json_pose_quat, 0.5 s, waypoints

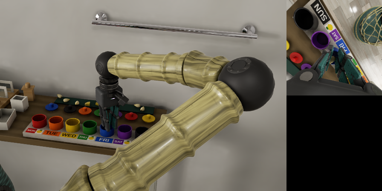R 600 -229 76, 1 0 -100, -65 76 -1, 16. Camera -300 -463 714, 87 11 -49, 16 -99 5
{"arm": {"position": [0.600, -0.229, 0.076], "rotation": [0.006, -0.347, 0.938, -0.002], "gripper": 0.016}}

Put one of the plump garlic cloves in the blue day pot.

{"arm": {"position": [0.597, -0.229, 0.070], "rotation": [0.003, -0.347, 0.938, 0.000], "gripper": 0.014}}
